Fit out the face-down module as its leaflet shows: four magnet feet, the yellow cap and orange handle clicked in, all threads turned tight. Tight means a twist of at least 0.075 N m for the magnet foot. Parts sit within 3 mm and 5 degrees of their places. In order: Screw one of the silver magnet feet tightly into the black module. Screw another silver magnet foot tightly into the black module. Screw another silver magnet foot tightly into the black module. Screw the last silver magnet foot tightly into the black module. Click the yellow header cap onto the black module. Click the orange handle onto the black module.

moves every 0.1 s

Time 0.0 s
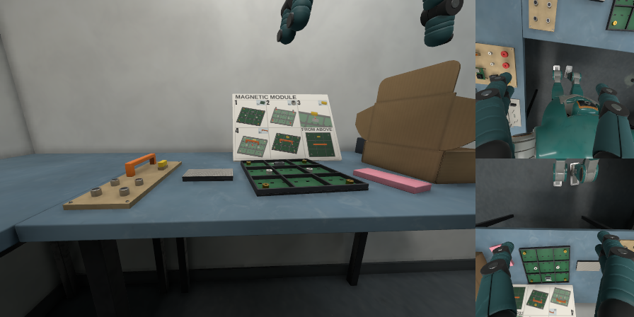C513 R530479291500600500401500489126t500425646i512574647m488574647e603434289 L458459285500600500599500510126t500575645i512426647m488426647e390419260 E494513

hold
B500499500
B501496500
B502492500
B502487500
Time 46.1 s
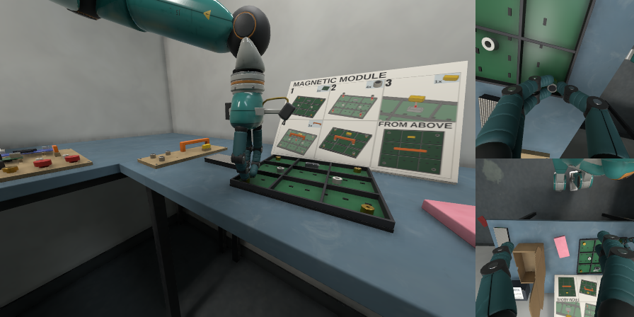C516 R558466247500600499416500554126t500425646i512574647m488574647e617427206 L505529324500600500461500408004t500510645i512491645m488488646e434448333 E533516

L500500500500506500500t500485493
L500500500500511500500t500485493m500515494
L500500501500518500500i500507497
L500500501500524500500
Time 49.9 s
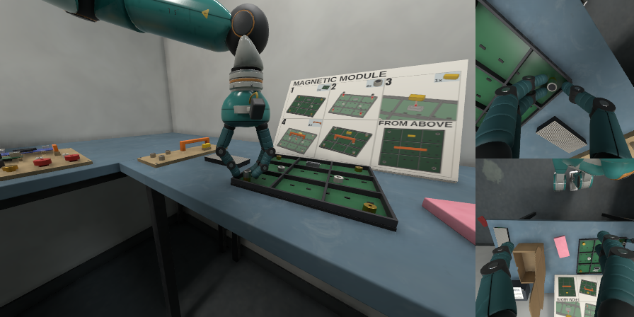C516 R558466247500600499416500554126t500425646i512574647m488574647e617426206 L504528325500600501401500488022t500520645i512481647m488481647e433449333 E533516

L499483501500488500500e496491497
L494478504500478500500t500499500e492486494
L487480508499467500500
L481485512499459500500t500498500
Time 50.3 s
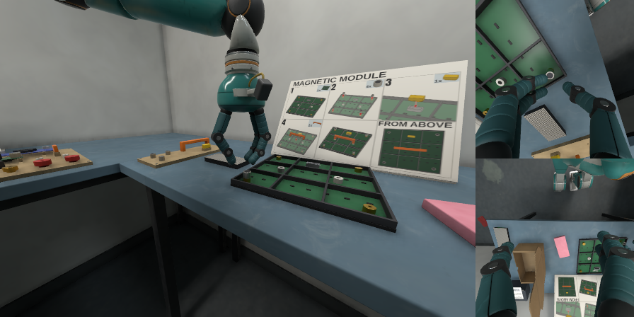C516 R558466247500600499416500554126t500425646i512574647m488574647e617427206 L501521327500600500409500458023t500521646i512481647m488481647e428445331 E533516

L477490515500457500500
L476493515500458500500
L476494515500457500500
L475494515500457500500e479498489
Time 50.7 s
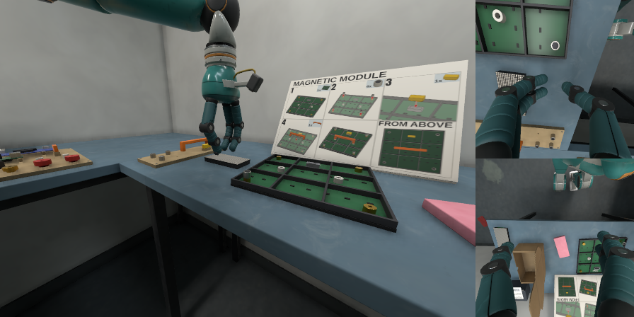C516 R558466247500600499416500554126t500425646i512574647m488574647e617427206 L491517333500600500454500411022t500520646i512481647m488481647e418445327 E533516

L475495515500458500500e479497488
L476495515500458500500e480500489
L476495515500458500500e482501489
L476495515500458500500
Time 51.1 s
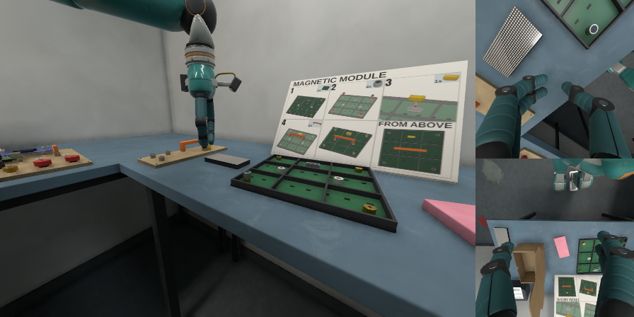C516 R558466247500600499416500554126t500425646i512574647m488574647e617427206 L481515340500600500516500401021t500520646i512481647m488481647e409444322 E533516

L476495515500458500500
L475495515500458500500
L476495515500458501500
L476495515500457501500
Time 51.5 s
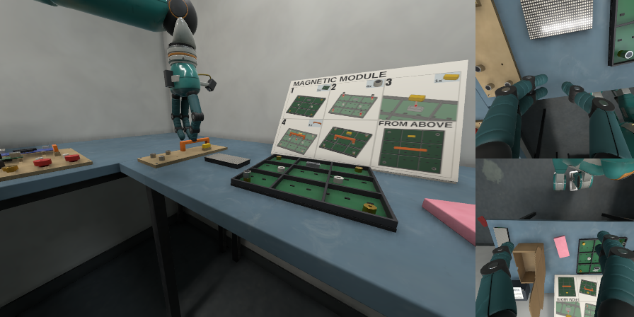C516 R558466247500600499416500554126t500425646i512574647m488574647e617427206 L470512347500600500572500430021t500520646i512481647m488481647e402445317 E533516

L476495515500457500500
L475495515500458500500
L475495515500458500500
L476496515500458500500
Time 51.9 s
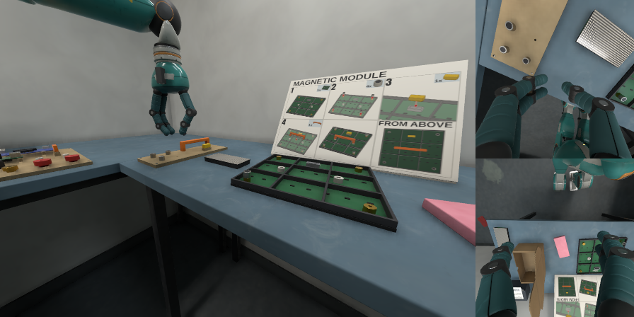C516 R558466247500600499416500554126t500425646i512574647m488574647e617427206 L459510353500600500599500487021t500520646i512481647m488481647e396446313 E533516

L476496515500458500500
L476499515500458501500
L477503515501458501500
L481511512501467500500
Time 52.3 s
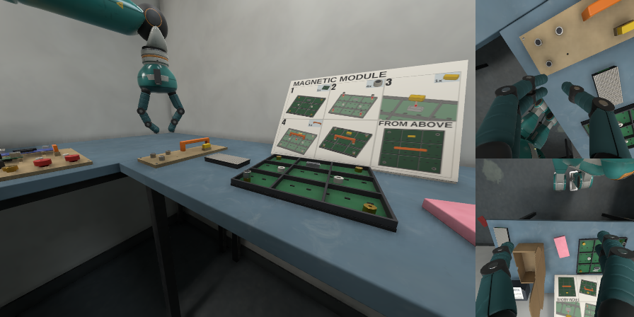C516 R558466247500600499416500554126t500425646i512574647m488574647e617427206 L449510360500600500587500549021t500520646i512481647m488481647e393447310 E533516

L489520507500481500500
L494523503500492500500
L498518501
L500511500
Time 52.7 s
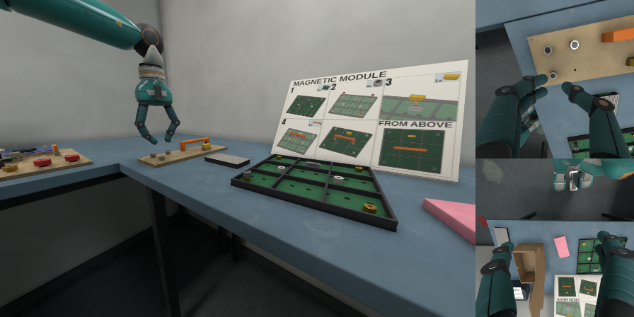C516 R558466247500600499416500554126t500425646i512574647m488574647e617427206 L446518362500600500577500564021t500520646i512481647m488481647e393448310 E533516

L500506500
L500502500
hold
hold
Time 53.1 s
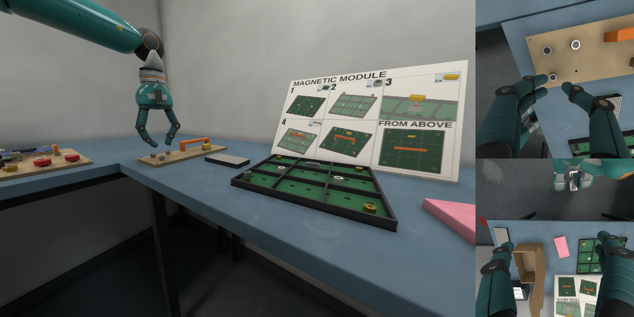C516 R558466247500600499416500554126t500425646i512574647m488574647e617427206 L446519362500600500577500564021t500520646i512481647m488481647e393448310 E533516

L500507500
L500514500
L500517500
L500516500
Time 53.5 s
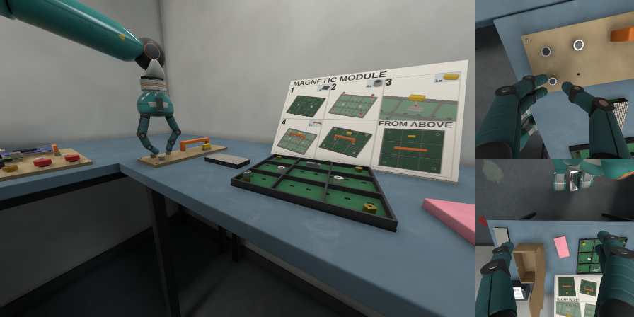C516 R558466247500600499416500554126t500425646i512574647m488574647e617427206 L446525362500600500577500564021t500520646i512481647m488481647e393449311 E533516

L500514499
L500511499
L500508500
L500505500
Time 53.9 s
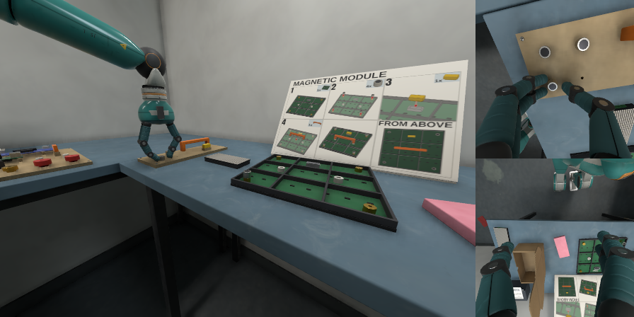C516 R558466247500600499416500554126t500425646i512574647m488574647e617427206 L446530362500600500577500564021t500520646i512481647m488481647e394449312 E533516

hold
hold
Lt500495500i500504500m500504500
Li500505500m500505500
Lt500495500i500505500m500505500
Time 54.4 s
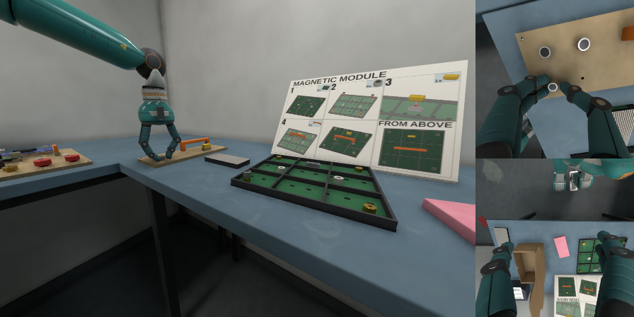C516 R558466247500600499416500554126t500425646i512574647m488574647e617427206 L446530362500600500577500564014t500516646i512484647m488484647e394449312 E533516

Lt500495500i500505500m500505500
Lt500498499i500502499m500502499
Lt500493497i500505498m500505498
Lt500489495i500509497m500508497
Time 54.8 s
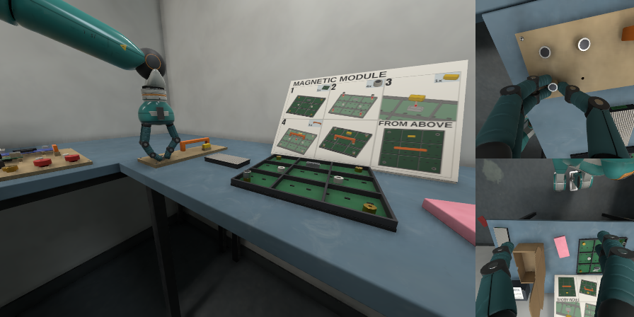C516 R558466247500600499416500554126t500425646i512574647m488574647e617427206 L446530362500600500577500564007t500512645i512488646m488488646e394449312 E533516

Lt500488495i500509497m500509497
hold
L500499501i500508497m500509497
hold
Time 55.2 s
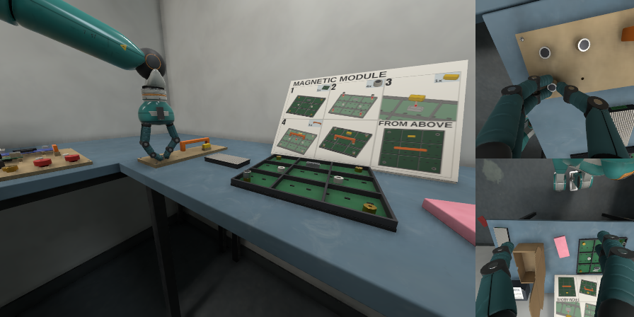C516 R558466247500600499416500554126t500425646i512574647m488574647e617427206 L446530362500600500577500564004t500510644i512489646m488489646e394449312 E533516

L500498500
L500496500
L500492500
L500488500
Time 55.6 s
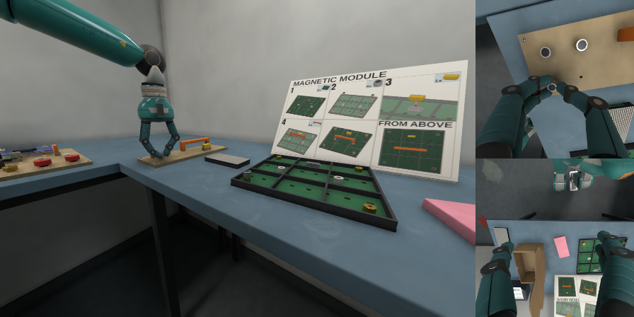C516 R558466247500600499416500554126t500425646i512574647m488574647e617427206 L446527362500600500577500564004t500510644i512489646m488489646e394449311 E533516

L500483500
L500480500
L501487500
L500496500
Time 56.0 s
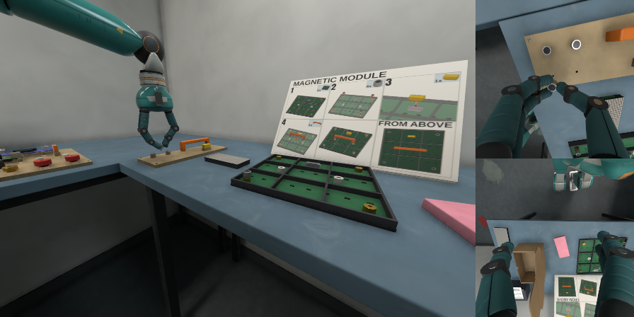C516 R558466247500600499416500554126t500425646i512574647m488574647e617427206 L446521362500600500577500564004t500510644i512489646m488489646e393448310 E533516

L500500500
hold
L500498500
L502488500500495500500
L507478500500488500500
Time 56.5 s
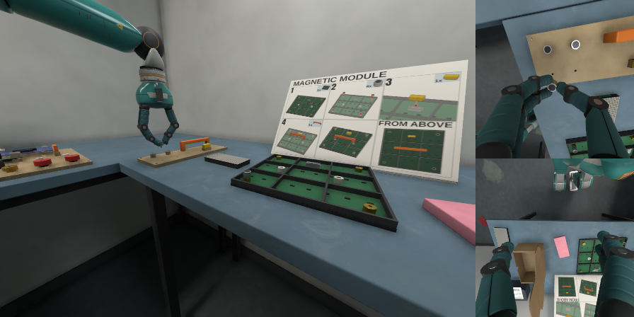C516 R558466247500600499416501554126t500425646i512574647m488574647e617427206 L447517362500600500574500568004t500510644i512489646m488489646e393448310 E533516

L519479501500480500500t500491496
L532485503500472500500
L543492504500465500500
L550496504500461500500e533497526
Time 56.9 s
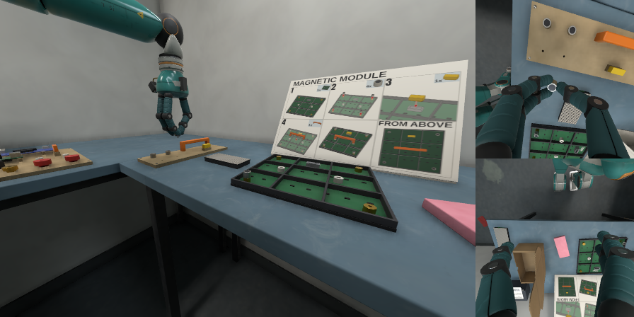C516 R558466247500600499416501554126t500425646i512574647m488574647e617427206 L461512363500600500537500593004t500510644i512489646m488489646e400448316 E533516

L553498504500459500500e538495526
L553497503500459500500
L553498503500458499500
L552499504500458499500
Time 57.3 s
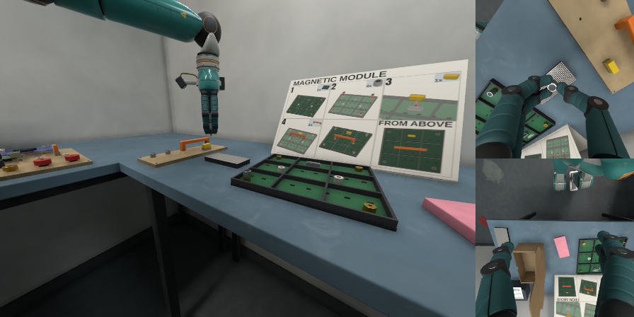C516 R558465247500600499416501554126t500425646i512574647m488574647e617426206 L485510364500600500476500597004t500510644i512489646m488489646e417446327 E533516

L553499504500458499500
L553498504500459500500
L553498503500458500500e549497511
L552498503501458499500e549495507
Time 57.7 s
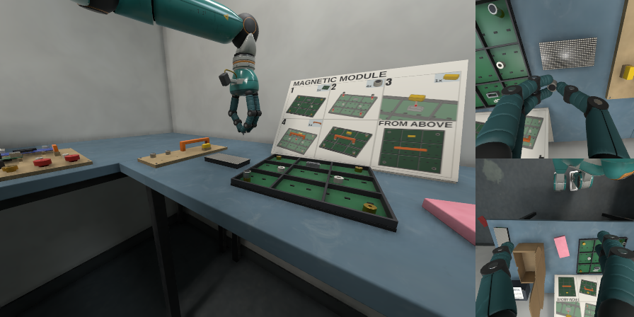C516 R558466247500600499416501554126t500425646i512574647m488574647e617426206 L508510366500600499424500565004t500510644i512489646m488489646e438446333 E533516

L551499504501459499500
L549501504500461500500
L542505503500466500500
L533511502501472499500
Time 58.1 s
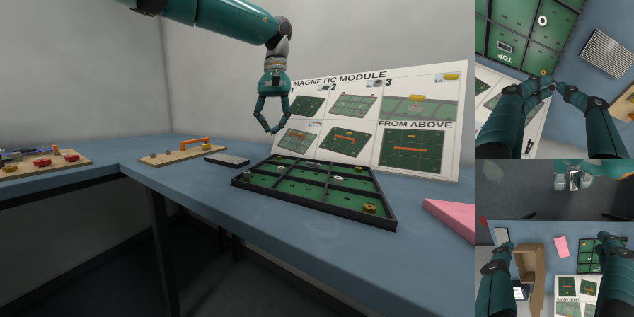C516 R558466247500600499416501554126t500425646i512574647m488574647e617427206 L527511367499600499401500516004t500510644i512489646m488489646e459446334 E533516

L520519501501483499500
L510523501501493500500
L503521501t500492497m500509496
L501514500
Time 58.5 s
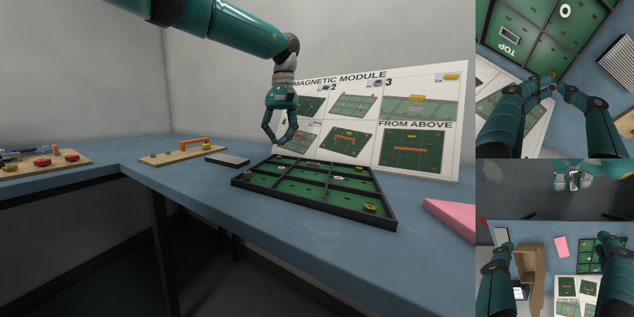C516 R558466247500600499416501554126t500425646i512574647m488574647e617427206 L532520367499600500400499505004t500511644i512489646m488489646e465451334 E533516

L500508500500500499500
L500504500
hold
Li500506498m500508497
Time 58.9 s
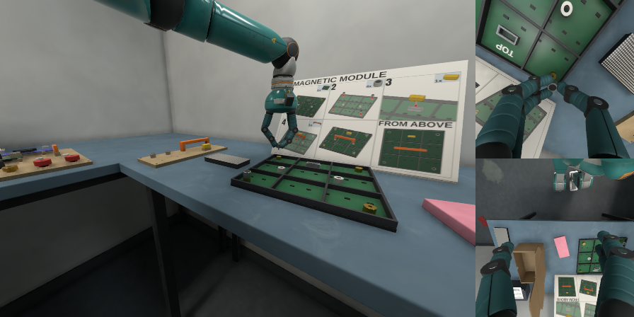C516 R558466247500600499416500554126t500425646i512574647m488574647e617427206 L532522367500600500400500505004t500511645i512490646m488490646e465452335 E533516

hold
hold
L501503499t500492497
L502507498
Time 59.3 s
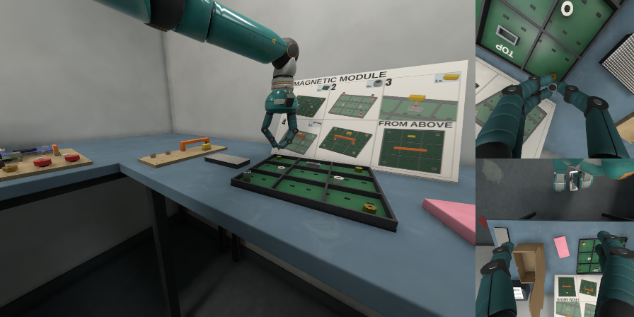C516 R558466247500600499416500554126t500425646i512574647m488574647e617427206 L532523367500600500400500505005t500511645i512489646m488490646e465452335 E533516

L501509499
L500509500
L500508500m500507497
L500507499t500493497i500505498
